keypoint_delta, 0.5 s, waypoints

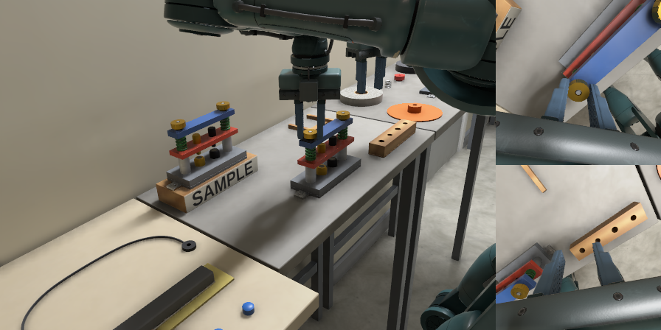R 264 306 975, 0 100 0, 90 0 43, 39. L 98 328 774, 0 100 0, 98 0 -19, 26. Base. Camera 456, -3 45 89, 100 7 0

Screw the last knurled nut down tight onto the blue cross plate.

R500500500 L500500500515500496485500504 B500500500
